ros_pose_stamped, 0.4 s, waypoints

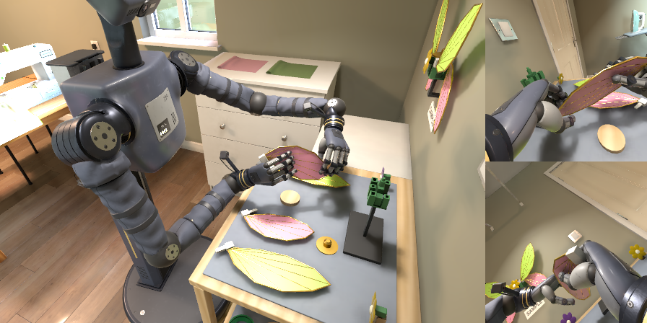R 469 75 1001, 77 56 32, 36 -79 50, 0, tips 15 37 124, 21 52 125, 4 51 125, -12 48 121, -27 85 109. L 572 102 946, -24 -48 -85, -38 85 -37, 25, tips 15 -27 124, 21 -67 125, 4 -67 125, -13 -68 122, -27 -70 109. Base. Camera 539 -622 1500, -24 77 -60, 96 27 -4
right_pose: {position: {x: 0.4687, y: 0.0753, z: 1.0010}, orientation: {x: -0.484, y: -0.326, z: -0.812, w: 0.028}}
right_gripper: {position: 0.0000}
right_thumb: {thumb_x: 0.0152, thumb_y: 0.0373, thumb_z: 0.1239}
right_index: {index_x: 0.0210, index_y: 0.0523, index_z: 0.1246}
right_middle: {middle_x: 0.0044, middle_y: 0.0508, middle_z: 0.1250}
right_ring: {ring_x: -0.0121, ring_y: 0.0483, ring_z: 0.1215}
right_little: {little_x: -0.0273, little_y: 0.0850, little_z: 0.1091}
left_pose: {position: {x: 0.5719, y: 0.1021, z: 0.9464}, orientation: {x: 0.163, y: -0.947, z: 0.222, w: 0.166}}
left_gripper: {position: 0.0255}
left_thumb: {thumb_x: 0.0153, thumb_y: -0.0268, thumb_z: 0.1239}
left_index: {index_x: 0.0209, index_y: -0.0674, index_z: 0.1252}
left_middle: {middle_x: 0.0042, middle_y: -0.0670, middle_z: 0.1251}
left_ring: {ring_x: -0.0127, ring_y: -0.0678, ring_z: 0.1218}
left_little: {little_x: -0.0274, little_y: -0.0703, little_z: 0.1094}
base: {forward: 0.0000, left: 0.0000, turn_left: 0.000}

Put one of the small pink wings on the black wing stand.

right_pose: {position: {x: 0.4687, y: 0.0752, z: 1.0011}, orientation: {x: -0.484, y: -0.325, z: -0.812, w: 0.028}}
right_thumb: {thumb_x: 0.0144, thumb_y: 0.0515, thumb_z: 0.1188}
right_index: {index_x: 0.0204, index_y: 0.0445, index_z: 0.1215}
right_middle: {middle_x: 0.0040, middle_y: 0.0478, middle_z: 0.1230}
right_ring: {ring_x: -0.0121, ring_y: 0.0453, ring_z: 0.1195}
right_little: {little_x: -0.0273, little_y: 0.0840, little_z: 0.1091}
left_pose: {position: {x: 0.5697, y: 0.0980, z: 0.9393}, orientation: {x: 0.162, y: -0.947, z: 0.223, w: 0.165}}
left_gripper: {position: 0.0254}
left_thumb: {thumb_x: 0.0154, thumb_y: -0.0264, thumb_z: 0.1240}
left_index: {index_x: 0.0209, index_y: -0.0668, index_z: 0.1253}
left_middle: {middle_x: 0.0042, middle_y: -0.0667, middle_z: 0.1246}
left_little: {little_x: -0.0273, little_y: -0.0710, little_z: 0.1094}
